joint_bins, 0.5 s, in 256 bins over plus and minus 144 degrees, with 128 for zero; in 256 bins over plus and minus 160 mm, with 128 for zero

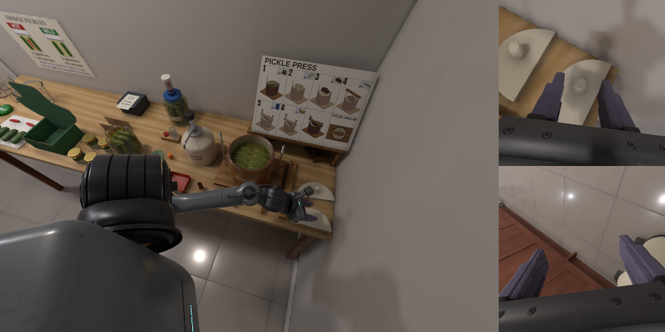R joints 1 34 -69 86 -70 -34 -139, -32 -164 658, -63 10 -77, 76 -8 -64, 94. L joints -19 19 1 115 -22 -42 -154, 470 271 872, 73 -13 -67, -18 -98 0, 46. Torso joints 570. Base. Head 75 57. Camera 178 68 1610, 14 52 -84, 97 -25 0

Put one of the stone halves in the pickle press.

128 128 128 128 128 128 128 255 130 130 124 123 132 131 127 124 128 128 128 128 128 128
